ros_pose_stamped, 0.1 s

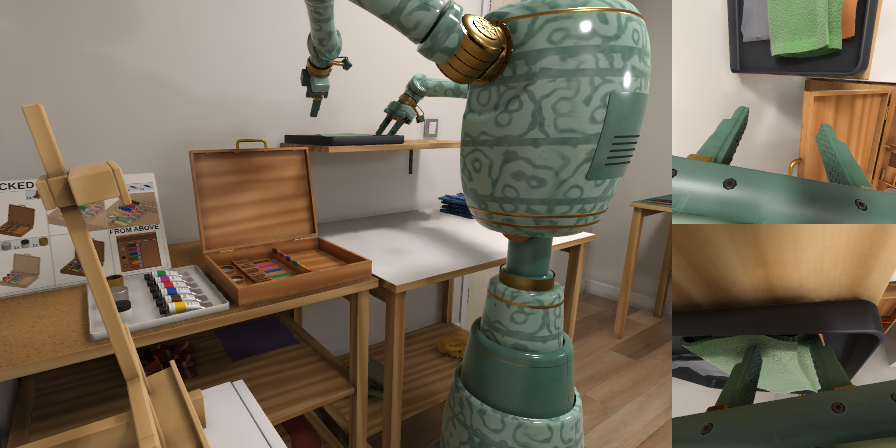R 614 -61 372, 21 58 -79, -97 5 -22, 48. L 575 266 468, 70 -23 -67, -64 22 -74, 70. Base. Camera -522 945 397, 80 -56 -23, -57 -82 0
right_pose: {position: {x: 0.6145, y: -0.0611, z: 0.3719}, orientation: {x: -0.677, y: 0.662, z: 0.134, w: 0.295}}
right_gripper: {position: 0.0478}
left_pose: {position: {x: 0.5750, y: 0.2658, z: 0.4685}, orientation: {x: -0.534, y: 0.742, z: -0.326, w: 0.238}}
left_gripper: {position: 0.0696}
base: {forward: 0.0000, left: 0.0000, turn_left: 0.000}

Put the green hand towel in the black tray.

right_pose: {position: {x: 0.6142, y: -0.0611, z: 0.3713}, orientation: {x: -0.677, y: 0.661, z: 0.132, w: 0.297}}
right_gripper: {position: 0.0479}
left_pose: {position: {x: 0.5752, y: 0.2660, z: 0.4683}, orientation: {x: -0.534, y: 0.742, z: -0.326, w: 0.238}}
left_gripper: {position: 0.0702}
